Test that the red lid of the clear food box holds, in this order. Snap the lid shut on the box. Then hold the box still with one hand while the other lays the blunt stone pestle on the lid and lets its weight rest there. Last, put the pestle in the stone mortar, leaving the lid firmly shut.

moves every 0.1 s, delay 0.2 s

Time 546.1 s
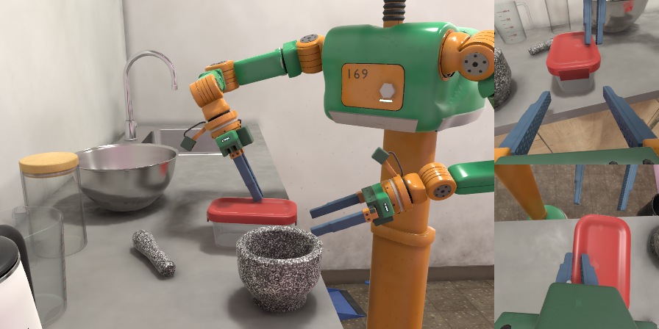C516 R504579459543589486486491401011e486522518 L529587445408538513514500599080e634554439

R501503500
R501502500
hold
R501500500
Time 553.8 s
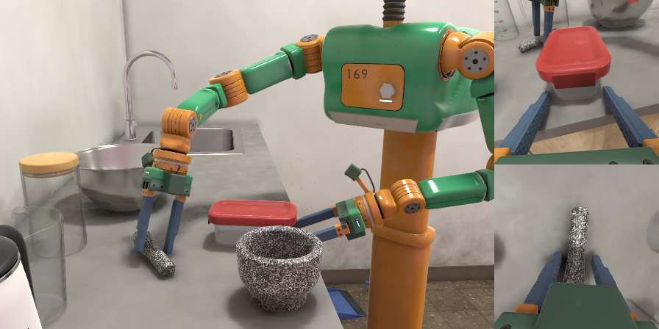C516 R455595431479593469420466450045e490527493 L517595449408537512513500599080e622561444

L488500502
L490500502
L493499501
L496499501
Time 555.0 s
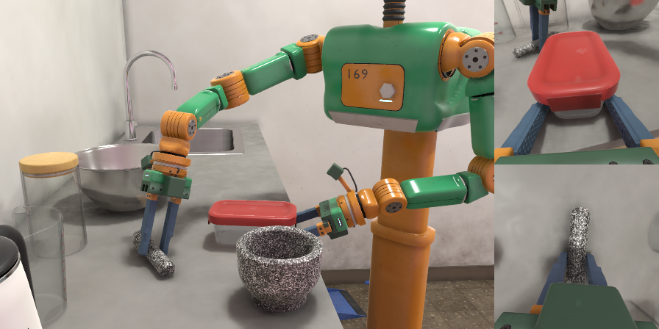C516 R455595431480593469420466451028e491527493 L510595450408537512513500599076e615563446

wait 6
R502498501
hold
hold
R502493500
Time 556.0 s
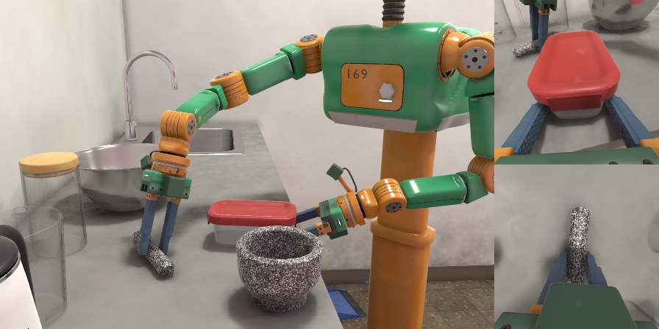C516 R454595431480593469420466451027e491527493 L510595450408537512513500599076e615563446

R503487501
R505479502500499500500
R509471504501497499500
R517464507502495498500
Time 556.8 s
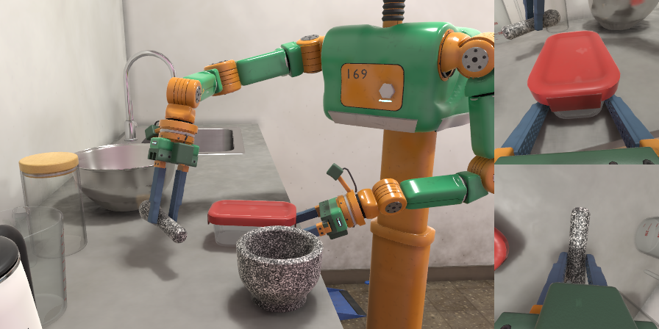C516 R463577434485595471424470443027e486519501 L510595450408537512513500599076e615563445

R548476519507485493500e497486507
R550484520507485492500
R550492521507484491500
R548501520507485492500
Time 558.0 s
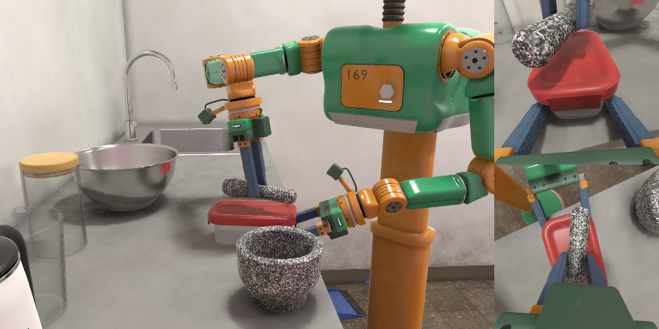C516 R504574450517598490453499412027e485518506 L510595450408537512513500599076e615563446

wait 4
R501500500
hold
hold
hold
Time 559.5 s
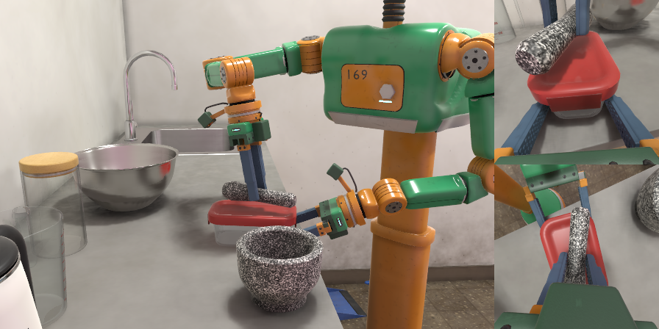C516 R504575450517598491452500412027e485519505 L510595450408537512513500599076e615563446

R501504500500501501500
R501504500
R502504500
R502504501
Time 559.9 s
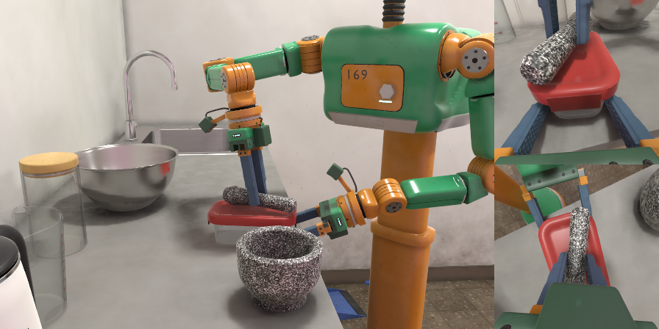C516 R504578450516598491452500412027e485520505 L510595450408537512513500599076e615563446

R501499500
hold
hold
hold
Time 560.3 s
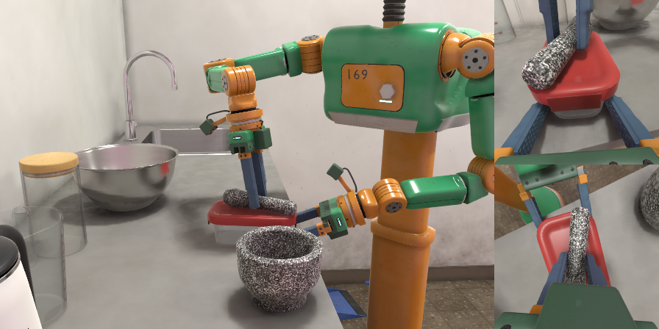C516 R504579449516598491452500413027e485520505 L510595450408537512513500599076e615563446

R502499501
hold
R501499501500500500523
R501500501
hold
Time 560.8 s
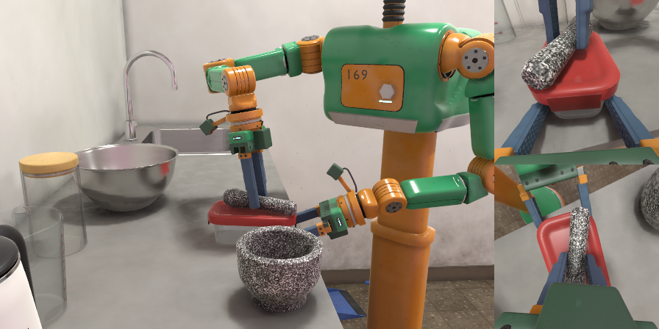C516 R504579450516598491452500413031e485520505 L510595450408537512513500599076e615563446

hold
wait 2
R501500500501500501500
hold
R501500500501500502500
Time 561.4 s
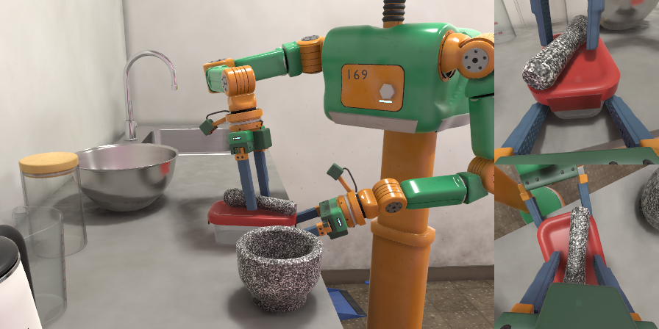C516 R504579450516598491452500413050e485520505 L510595450408537512513500599076e615563446

R501501500501500503500
R501501500502499504500
R501501500502499504500
R501501500502500503500
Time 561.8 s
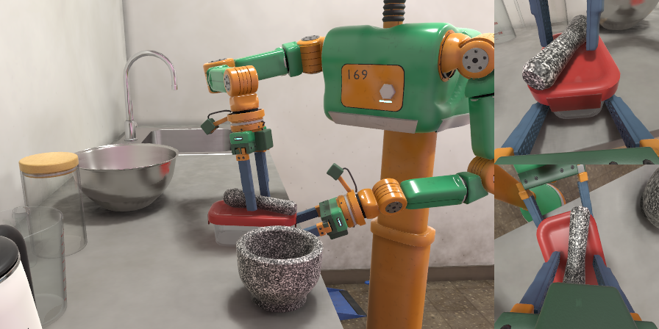C516 R504579450513599493452500412050e486520503 L510595450408537512513500599076e615563446

R501501501501500503500
R501500500501500503500
R501500500502500504500
R501501500502500504500
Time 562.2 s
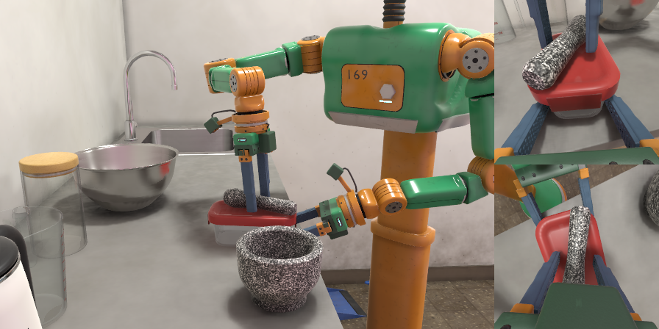C516 R504580450508600496452500412050e486520501 L510595450408537512513500599076e615563446

R502501500502500503500
R502501501502500503500
R501501501501500503500
R500501500501499503500
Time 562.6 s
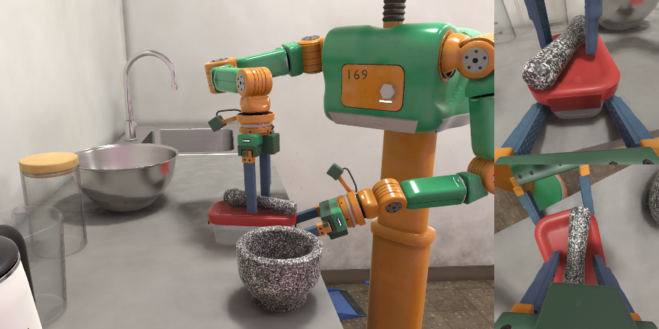C516 R504580449503600499452501412050e487520498 L510595450408537512513500599076e615563446

R501500500501499503500
R501500500501500502500
hold
hold
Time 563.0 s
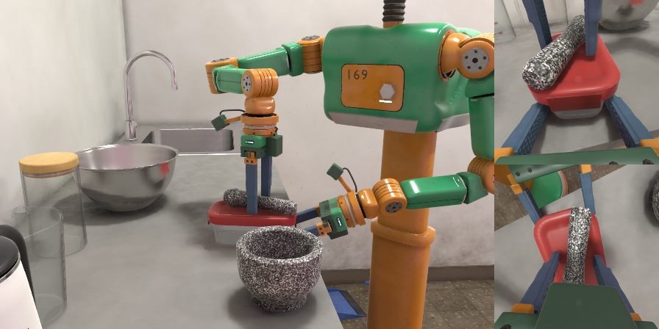C516 R504580449498600501453500412050e487520496 L510595450408537512513500599076e615563446

R501500501500500500460
R502500501500500500460
R502500500500500500460
R501500500500500500471
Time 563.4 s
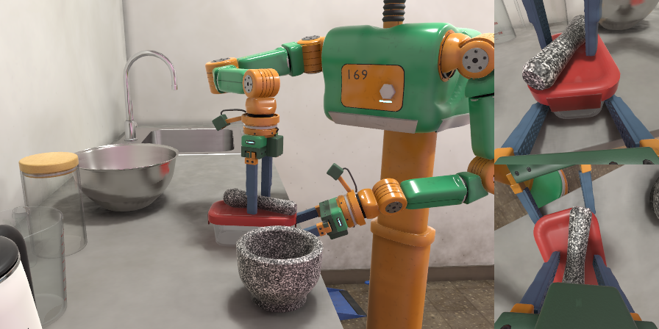C516 R504580450498600501453500412029e487520496 L510595450408537512513500599076e615563446

hold
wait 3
R501495500
R501488500
R502479497499501499500
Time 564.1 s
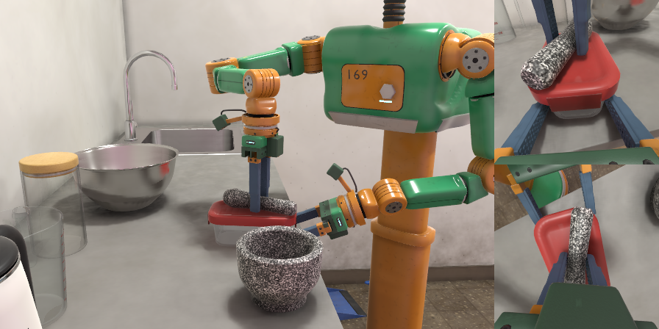C516 R504580449499600501453500412027e487520496 L510595450408537512513500599076e615563446

R503472492497502498500
R505468484494503495500
R507469475490504492500
R508473469488505490500
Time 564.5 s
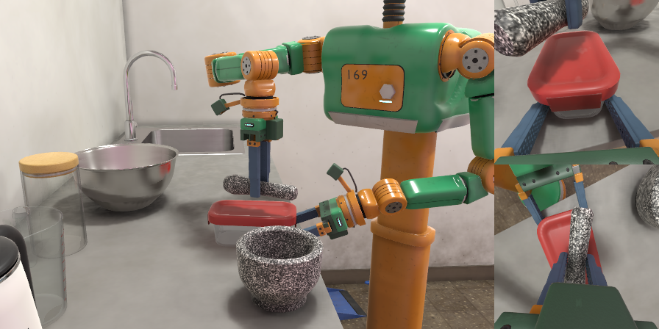C516 R504569446503600496450498413027e487515495 L510595450408537512513500599076e615563446

R509477466487506489500
R509481466486507489500
R509484466486507489500 L501500500500500500510
R509487465486507489500
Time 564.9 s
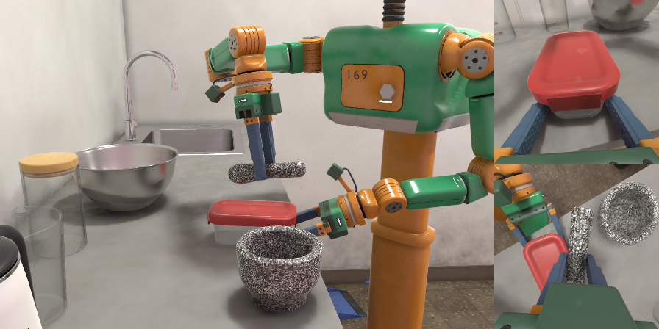C516 R507559431517596477442491419027e487514493 L510595450408537512513500599076e615563446

R508490465486507489500 L502500501
R508494465486507489500 L505499500
R508497466486507489500 L510498500
R508500466486507489500 L517498499
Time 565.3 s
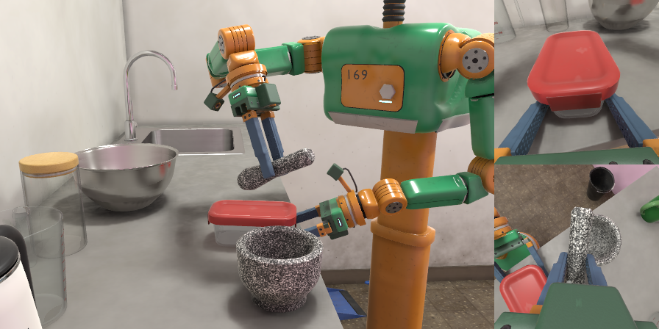C516 R510555416529585456432486428027e489517491 L510595450408537512513500599080e616563446

R508503466485507488500 L523498498
R507507468486507489500 L525496496
R506509471488506491500 L523493493
R505509478491505493500 L516486487
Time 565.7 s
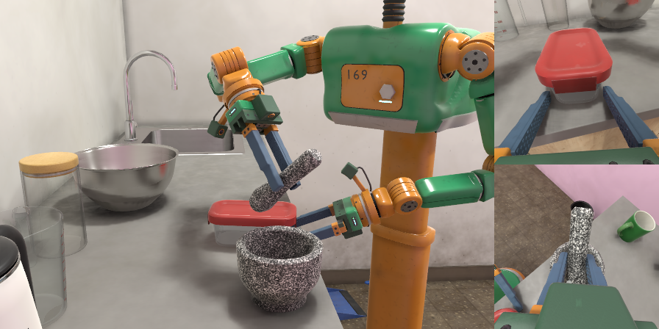C516 R512557401537568437423484438027e492525489 L519594448408537512513500599080e624560444

R503507486494503495500 L510479480
R501504494496502498500 L505476476
L502475476
L501480482
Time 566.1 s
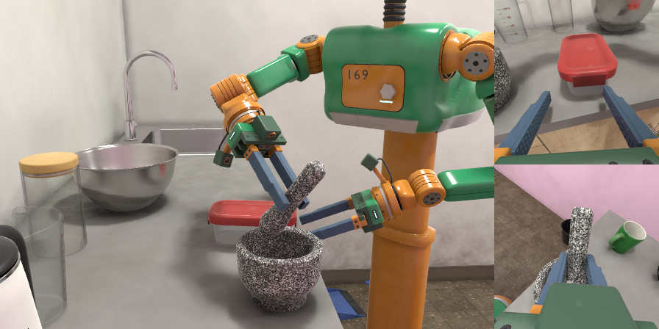C516 R513560393538559429419484444027e495530487 L524586440408538512513500599080e630557437

L501486489
L501493495
hold
hold
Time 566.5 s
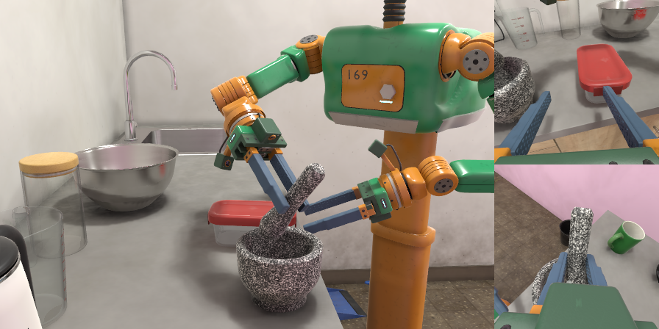C516 R513560393538559428419484444027e495530487 L524580434408537512513500599080e630555432

hold
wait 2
R501498503 L500499502
hold
R500499502
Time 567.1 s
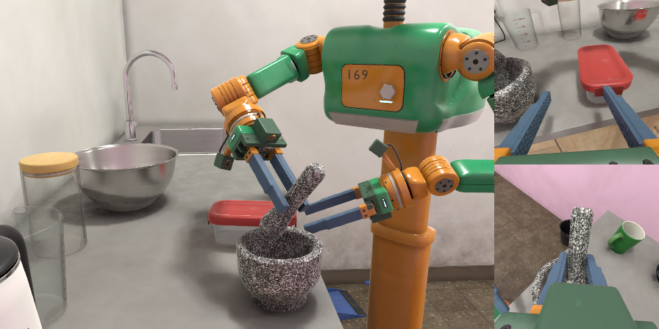C516 R513560394538559428419484444027e495530487 L524580434408537512513500599080e630555432

L500500502
R501499502
hold
R501502502
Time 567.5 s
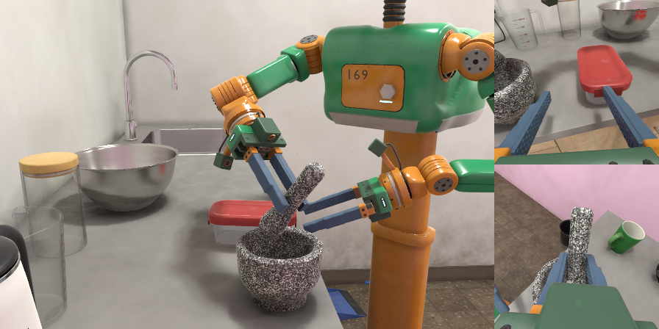C516 R513560394538559428419484444027e494530487 L524580434408537512513500599080e630555432

R501506502
R502511502500499500500
R502515502
R501517502
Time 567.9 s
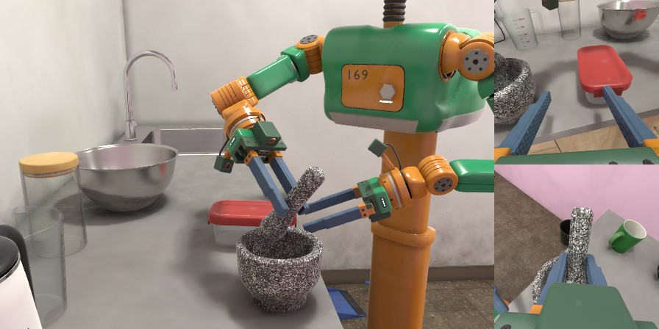C516 R514563394538559429419484443027e495532487 L524580434408537512513500599080e630555432

R501518502
R501517502
R500516502
R500511501
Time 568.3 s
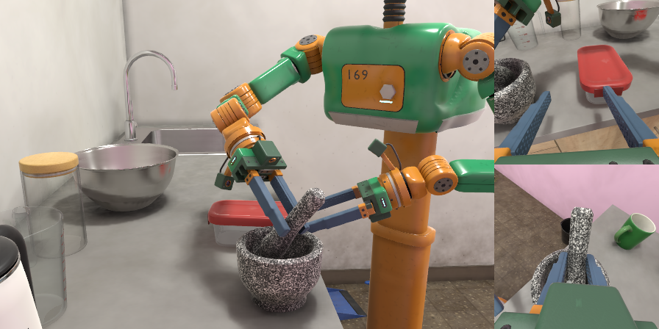C516 R514571394539559429419484443027e497535487 L524580434408537512513500599080e630555432

R501507502
hold
hold
hold
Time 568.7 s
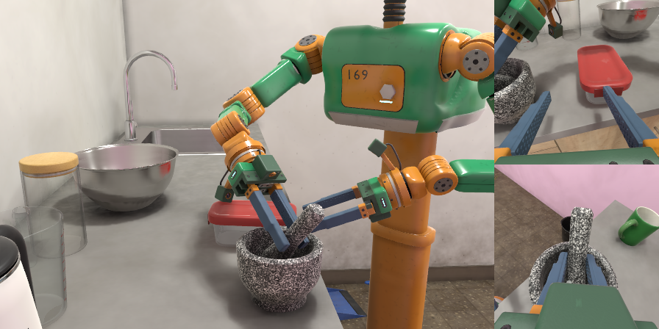C516 R514575394539559429419484443027e498537487 L524580434408537512513500599080e630555432

R500499501
R500500501
R501501501499500500500
R501502502
R501503502
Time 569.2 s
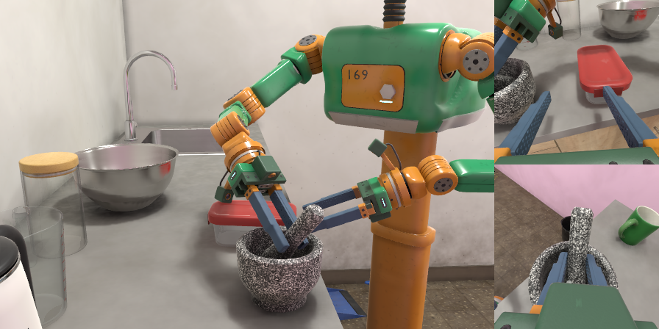C516 R514575394539559429419484443027e499537487 L524580434408537512513500599080e630555432

R500504501
R500504501
R500504502
R500504502
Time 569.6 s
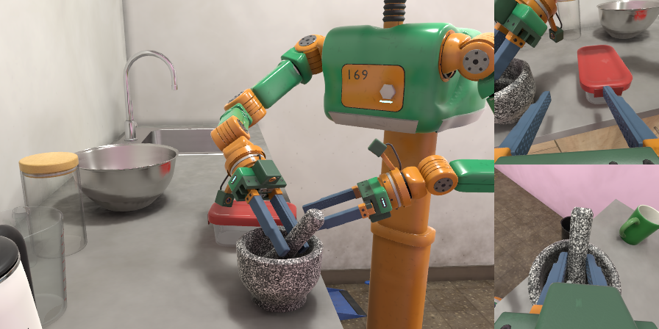C516 R514577394539558429419484443027e499538487 L524580434408537512513500599080e630555432

R500499502
hold
hold
hold
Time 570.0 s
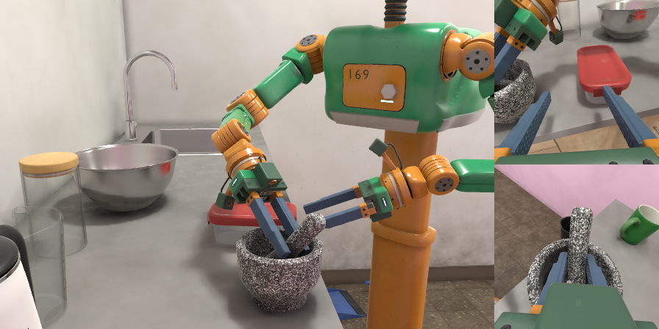C516 R514578394538558429419484443027e499538487 L524580434408537512513500599080e630555432

hold
hold
R501499502500500500510
hold
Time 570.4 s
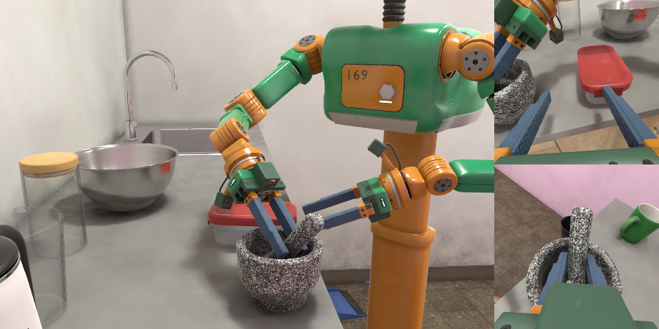C516 R514578394539558429419484443027e499538487 L524580434408537512513500599080e630555432

hold
hold
hold
hold
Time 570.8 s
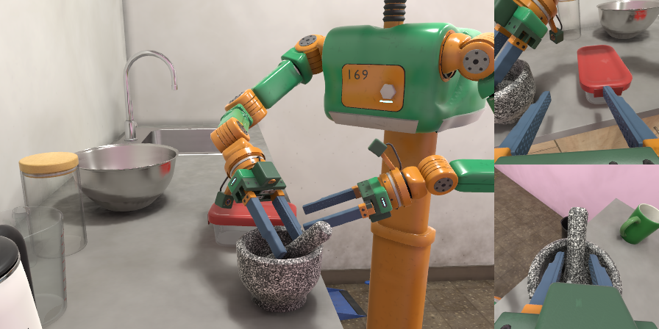C516 R514577394539558429419484443037e499538487 L524580434408537512513500599080e630555432

R500498502
R499496505
R496493510
R494490515
R491485518
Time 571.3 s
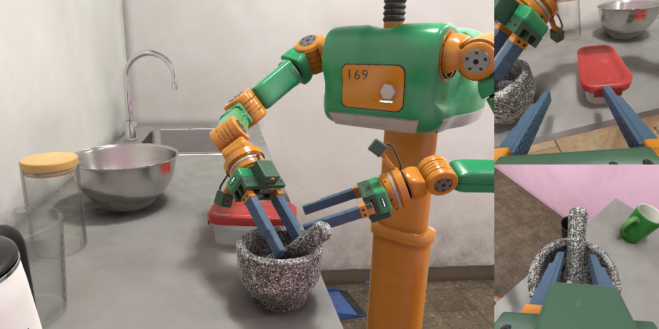C516 R513576395539559429419484443037e498537489 L524580434408537512513500599080e630555432

R490480519
R491476520500499501508
R493474521501498502500
R495478523503497504500
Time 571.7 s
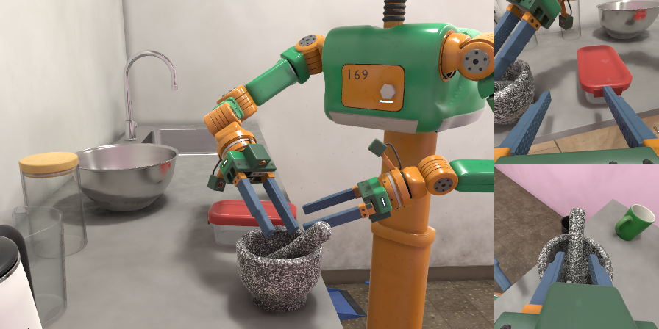C516 R509569402538559428419483443039e492534497 L524580434408537512513500599080e630555432

R497487525505496508500
R499495526506494511500
R501501527508493513500
R502505527509492514500
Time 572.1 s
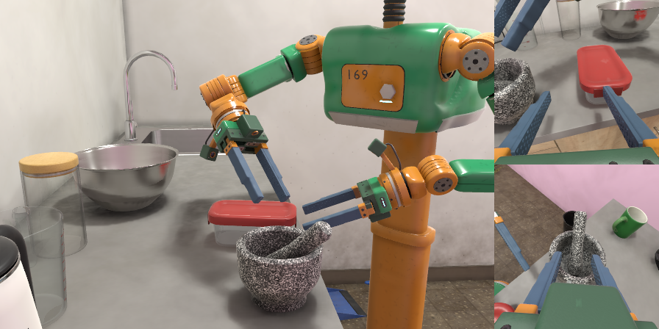C516 R507562412535566433423479439045e488529503 L524580434408537512513500599080e630555432

R501506527509492514500
R501505526509492514500
R500505527509492515500
R500505527509492515500
